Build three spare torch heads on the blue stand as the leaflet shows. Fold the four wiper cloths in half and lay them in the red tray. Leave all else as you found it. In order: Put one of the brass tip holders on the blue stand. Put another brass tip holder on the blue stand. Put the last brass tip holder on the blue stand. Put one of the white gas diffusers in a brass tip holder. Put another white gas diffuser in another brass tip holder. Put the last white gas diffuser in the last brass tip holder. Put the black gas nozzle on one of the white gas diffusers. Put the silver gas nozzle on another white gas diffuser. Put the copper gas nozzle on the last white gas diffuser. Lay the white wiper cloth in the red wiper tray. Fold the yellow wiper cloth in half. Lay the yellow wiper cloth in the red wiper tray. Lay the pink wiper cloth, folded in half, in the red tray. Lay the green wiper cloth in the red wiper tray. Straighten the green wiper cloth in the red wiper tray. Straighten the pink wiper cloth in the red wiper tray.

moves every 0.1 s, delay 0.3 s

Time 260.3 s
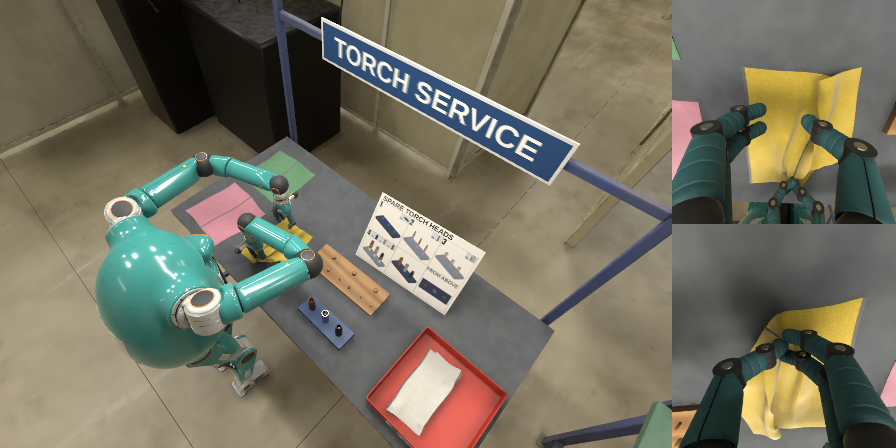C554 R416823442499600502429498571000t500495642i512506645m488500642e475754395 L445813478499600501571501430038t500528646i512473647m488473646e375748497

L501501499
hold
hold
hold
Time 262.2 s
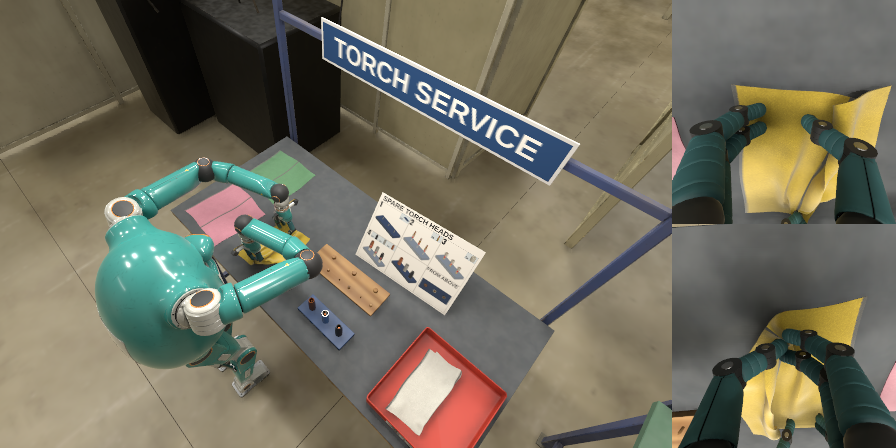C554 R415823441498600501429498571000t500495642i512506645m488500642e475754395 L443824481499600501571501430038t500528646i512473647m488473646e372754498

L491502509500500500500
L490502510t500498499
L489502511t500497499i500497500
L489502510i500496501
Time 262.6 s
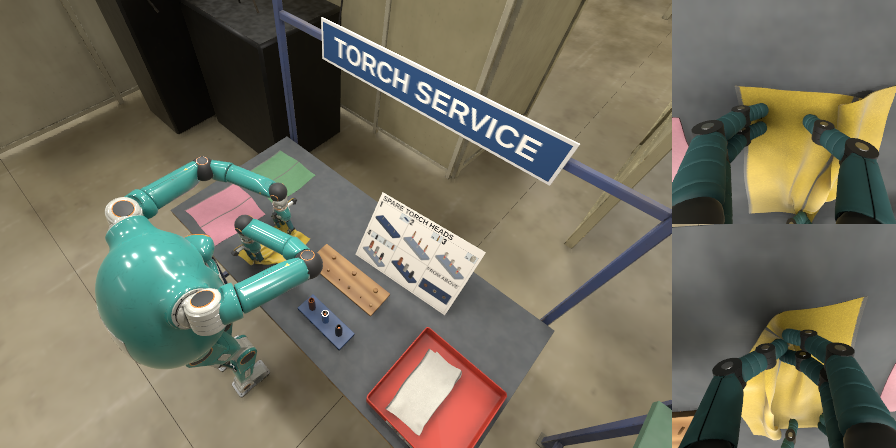C554 R415823441498600501429498571000t500495642i512506645m488500642e475754395 L441824482500600500571501430039t500530646i512475646m488473646e370754499

L489502510i500495501m500498501
L489501510
L489501510i500494501m500497501
L490502509m500496501
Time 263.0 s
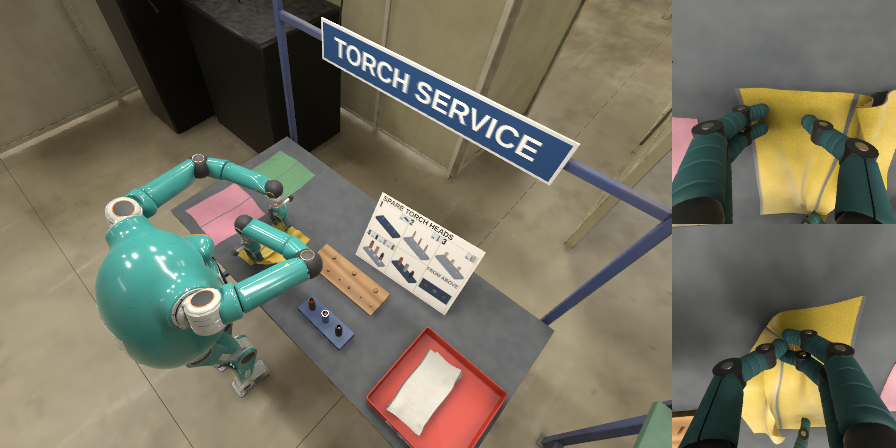C554 R415823441498600501429498571000t500495642i512506645m488500642e475754395 L437825486500600501571501429036t500528645i512476646m488475646e366754503

L491502508t500501500i500494501
L493502506i500494502
Lm500495502
hold
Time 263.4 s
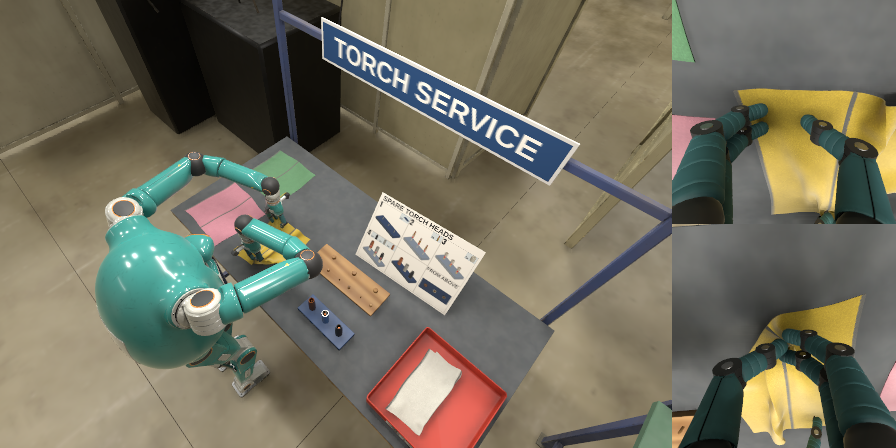C554 R415823441498600501429498571000t500495642i512506645m488500642e475754395 L432825490500600501571501430036t500527645i512474646m488475646e361754506

Li500494502m500494502
L499501501t500498501i500498501m500498501
L499498500500497501500t500497500i500502500m500503500
L501493499500495501500t500492498i500507498m500507498
L506488494501496500500t500491498i500509498m500509498
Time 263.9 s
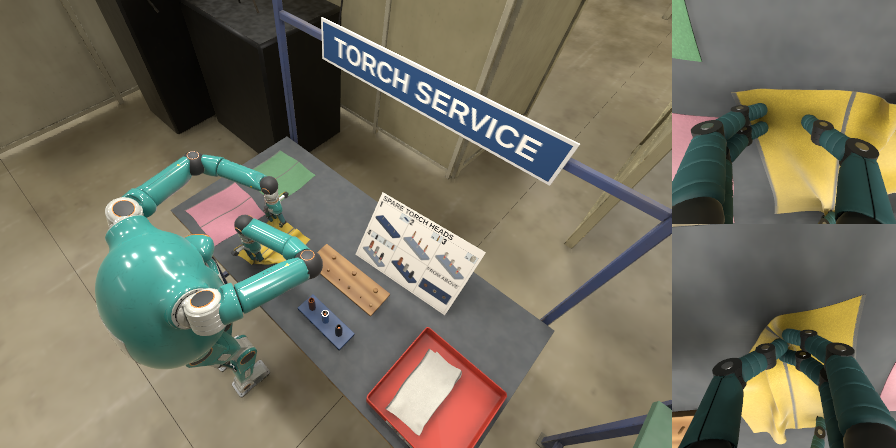C554 R415823441498600501429498571000t500495642i512506645m488500642e475754395 L432824490500600501571501429037t500528645i512474647m488474647e360754506

L510486489t500501500i500499500m500498500
L513489484i500496501
L516493482
L514497485t500503501
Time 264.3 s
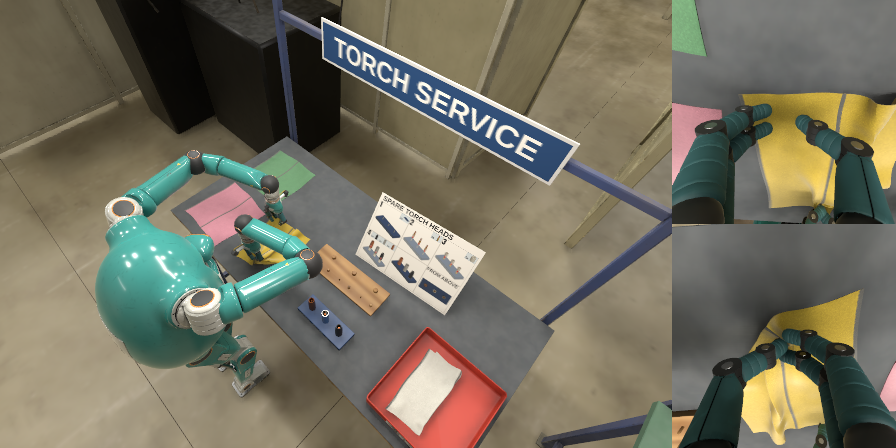C554 R415823441499600501429498571000t500495642i512506645m488500642e475754395 L434820488499600502575502433023t500521644i512480645m488481646e363751505

L507500492
hold
hold
L506501492500497500500
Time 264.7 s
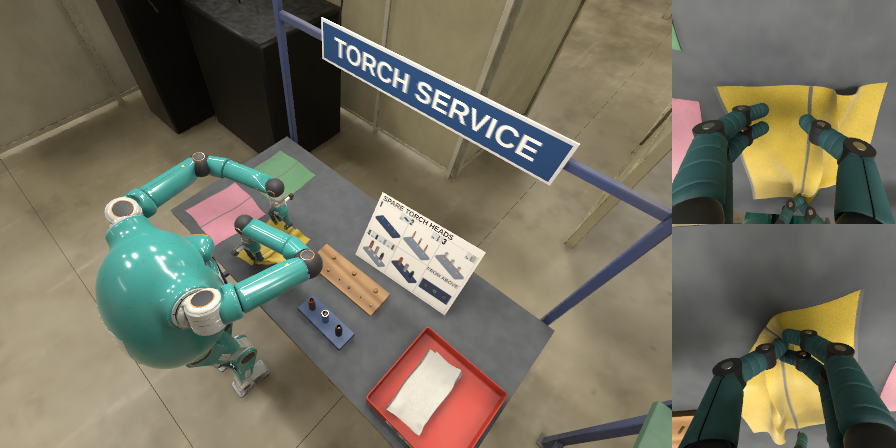C554 R415823441498600501429498571000t500495642i512506645m488500642e475754395 L439818482499600502574502433033t500526645i512475646m488475647e368751501

L513503484499495500500
L514507484
L511509488500499499500
L506511493
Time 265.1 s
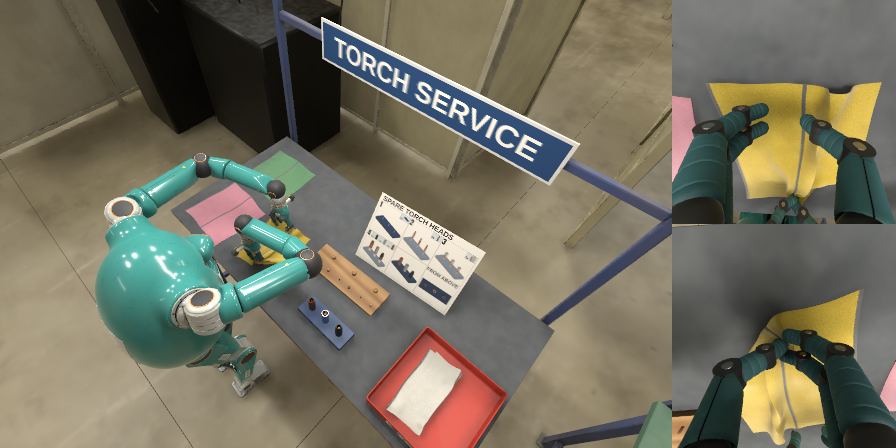C554 R415823441499600501429498571000t500495642i512506645m488500642e475754395 L442819478499600501577502436034t500526646i512475646m488475647e372752499

L502511497
L500509500
L500507500
hold
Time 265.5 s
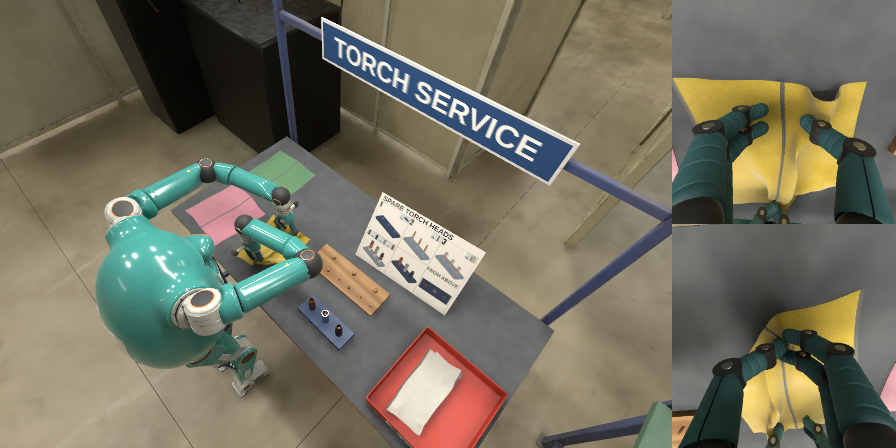C554 R415823441499600501429498571000t500495642i512506645m488500642e475754395 L445823475499600501578501437034t500526646i512475646m488475647e375753496

hold
hold
hold
Lt500497499i500501500m500502500
Lt500492498i500505499m500506499
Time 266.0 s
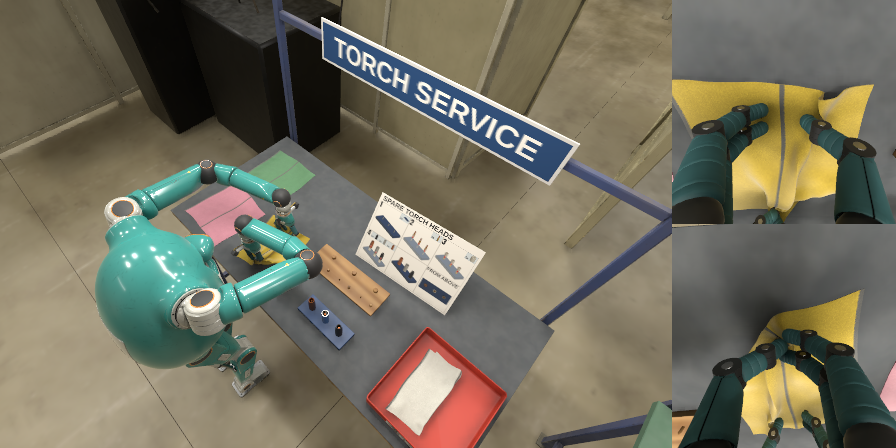C554 R415823441498600501429498571000t500495642i512506645m488500642e475754395 L445825475500600501578501437034t500527646i512475646m488475646e375755495

Lt500487496i500509498m500510498
Lt500488496i500510497m500511497
Lt500486495i500513497m500514496
Lt500491497i500509498
Lt500494499m500506499
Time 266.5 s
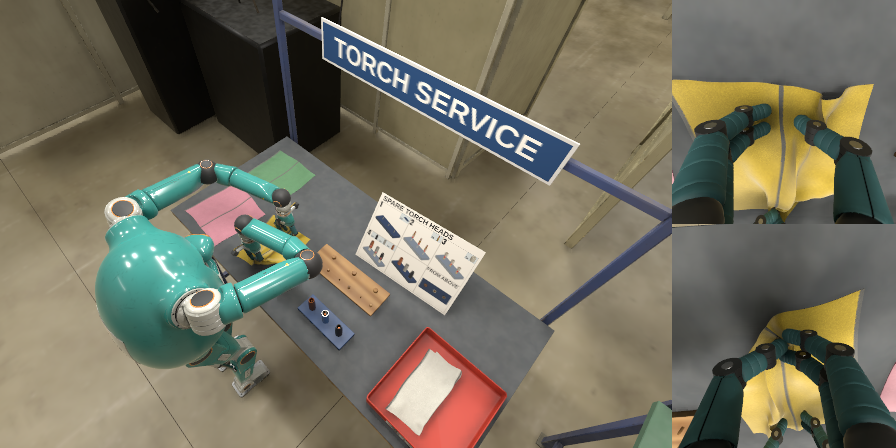C554 R415823441498600501429498571000t500495642i512506645m488500642e475754395 L445825475499600501578501437020t500517643i512480645m488479646e375755495

L500500500t500498501i500503500
Lm500502501
hold
Lt500496499i500504499m500504499
Lt500488495i500511497m500510496
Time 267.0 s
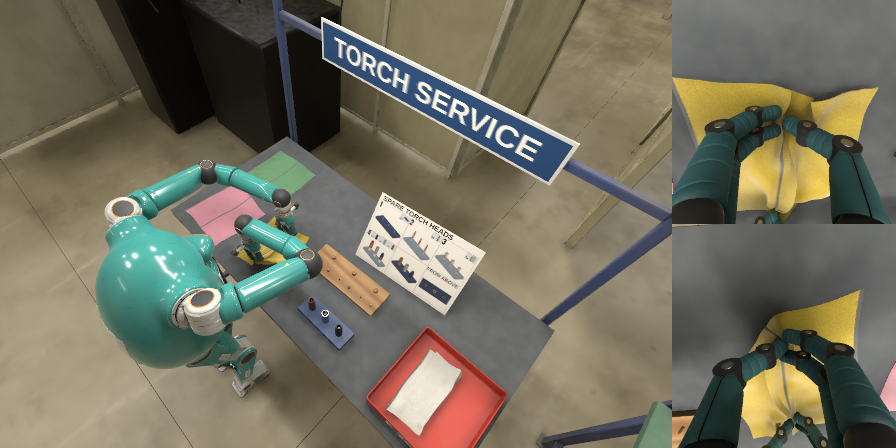C554 R415823441499600501429498571000t500495642i512506645m488500642e475754395 L445825475500600501578501437000t500507641i512490643m488490643e375755495

Lt500485493i500513495m500513495
Li500514495m500513495
Lt500485492i500514494m500514494
Lt500486492m500514494
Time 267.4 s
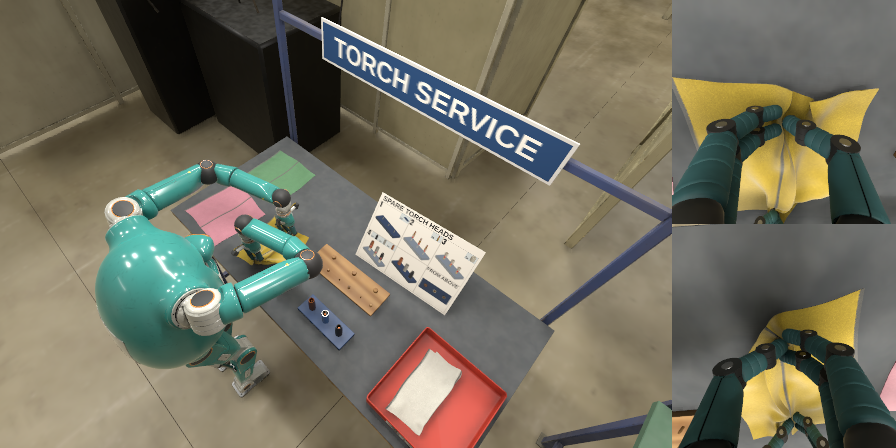C554 R415823441499600501429498571000t500495642i512506645m488500642e475754395 L445825475500600501578501437000t500507641i512491644m488491644e375755495

Lt500485492i500513494
hold
hold
Lm500514494
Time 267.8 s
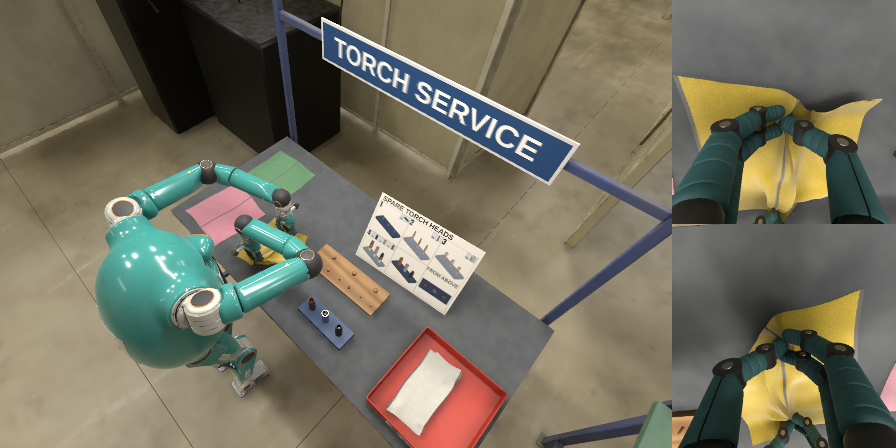C554 R415823441498600501429498571000t500495642i512506645m488500642e475754395 L445825475500600501578501437000t500505641i512493644m488492644e375755495

L500500499
R500499500 L501497499
R500498500 L502493499500501500500
R500498500 L502489499500502500500m500514493
R500496499 L502486499t500485492
R499489499 L502484500500501500500m500514493
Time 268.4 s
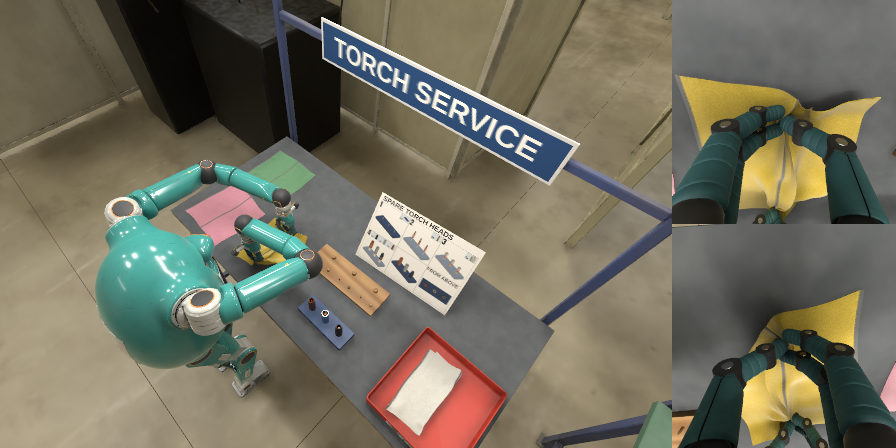C554 R415823441498600501429498571000t500495642i512506645m488500642e475754395 L445824475499600501577501437000t500504641i512493644m488493644e375754495

R499483500 L502481500500502500500
R500480500 L501479499i500514494m500515493
R500478500 L501478499500501500500
R499476500 L501476500499501500500
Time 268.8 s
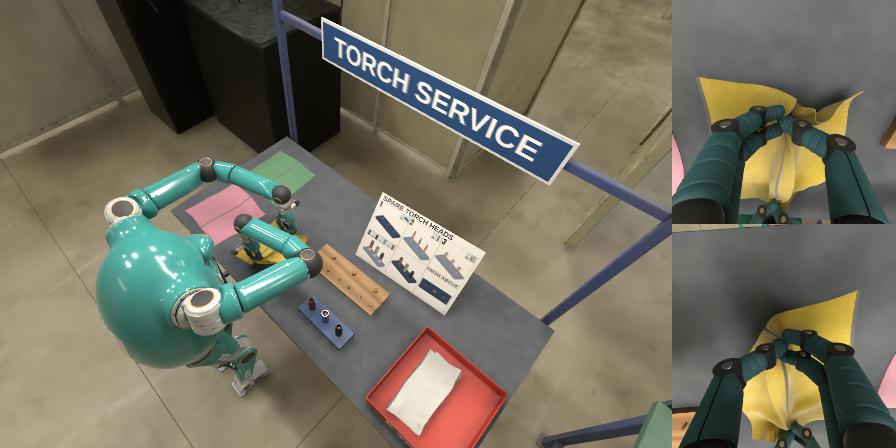C554 R414819441499600501429498571000t500495642i512506645m488500642e475751395 L446817474499600501576501435000t500504641i512493644m488493645e376750496

R499474500 L501474501499502500500
R500474500 L500474501t500484491i500514493
R500474500499500500500 L500474500500502500500
R500475499 L500474500
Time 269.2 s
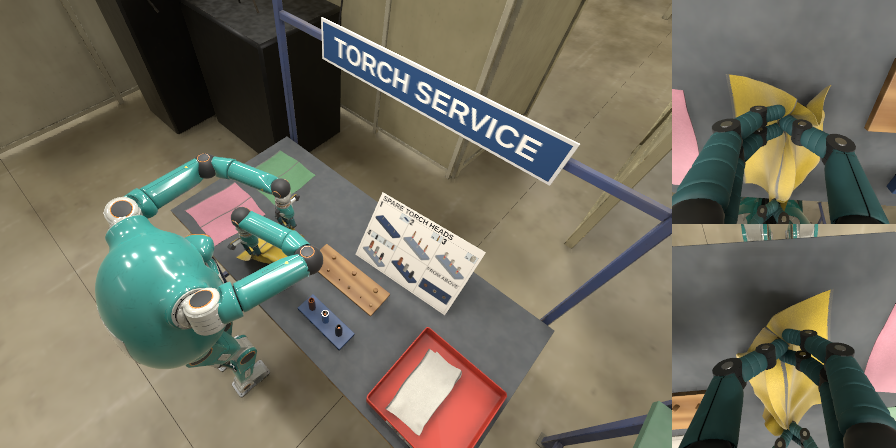C554 R414810441499600502429498571000t500495642i512506645m488500642e475747395 L446808474500600500575500434000t500504642i512493644m488493645e376746496

R500475500 L500475500500501500500m500516493
R500476500 L501477501500501500500i500515493
R500478500 L501478501500502500500
R500480500 L500480500m500516492
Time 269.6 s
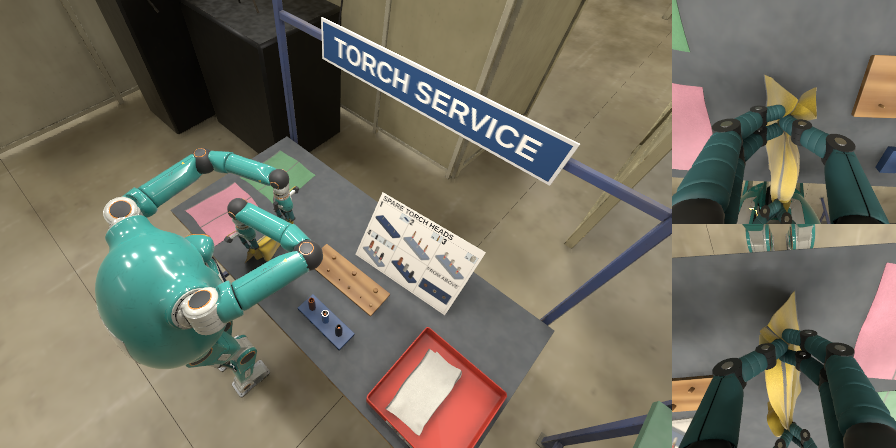C554 R414797441499600501429499571000t500495642i512506645m488500642e475738395 L446795474500600500573500431000t500504642i512493644m488493645e375739496

R500485500 L500485500500501500500
R500492500 L500493500
hold
L500500500
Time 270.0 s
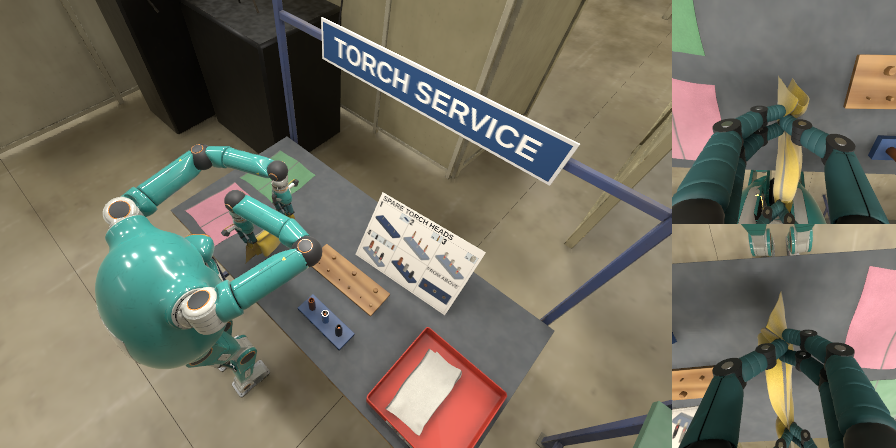C554 R414789441499600501429499571000t500495642i512506645m488500642e475734395 L446787474500600500571500430000t500504642i512494645m488493645e375735496

hold
hold
hold
hold
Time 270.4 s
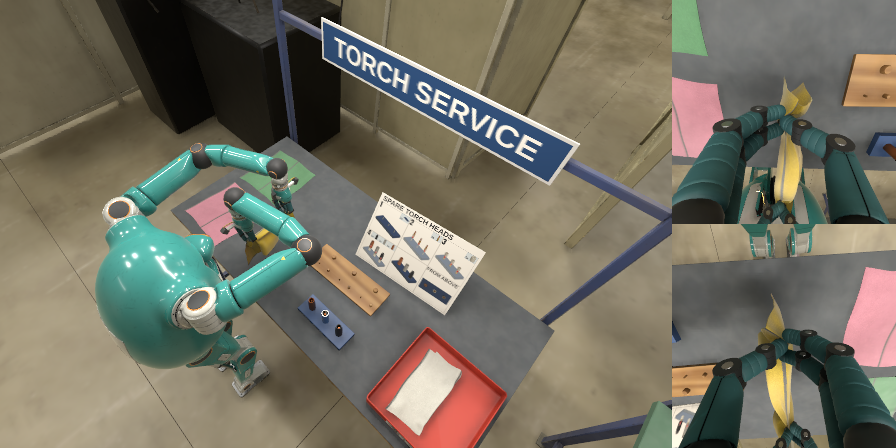C554 R415787441499600501429499571000t500495642i512506645m488500642e475733395 L446785474500600500571500430000t500504642i512494645m488493645e375734495

hold
hold
hold
hold
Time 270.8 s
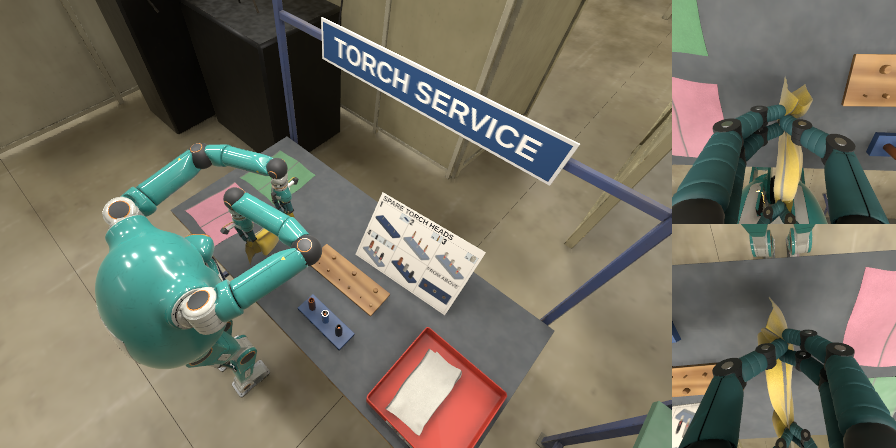C554 R415787441499600501429499571000t500495642i512506645m488500642e475733395 L446785474500600500571500430000t500504642i512494645m488493645e375734495

hold
hold
hold
hold
